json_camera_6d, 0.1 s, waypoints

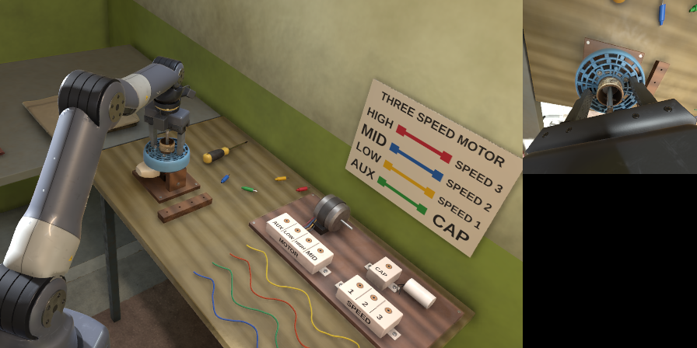R -262 -78 1288, -13 78 61, 93 30 -19, 70. Base. Camera 869, 14 -79 -60
{"arm": {"position": [-0.262, -0.078, 1.288], "rotation": [0.338, -0.546, 0.767, 0.933, 0.304, -0.195], "gripper": 0.070}, "base": [0.000, 0.000, 0.000]}

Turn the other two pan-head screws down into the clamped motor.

{"arm": {"position": [-0.262, -0.078, 1.289], "rotation": [-0.085, -0.623, 0.778, 0.988, 0.049, 0.148], "gripper": 0.077}, "base": [0.000, 0.001, 0.000]}
